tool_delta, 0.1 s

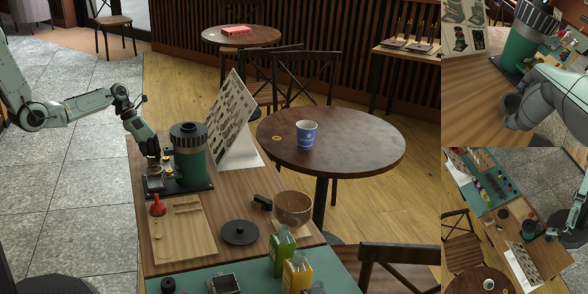R -271 829 1439, 14 98 11, 61 1 -80, 34, tips 19 19 149, 19 91 150, 8 52 90, -13 48 79. Base. Camera 1680, 0 49 87, 100 1 0

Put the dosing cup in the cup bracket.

R500500500500500500483t501521497i502483497m500499496r500500496 B500500500
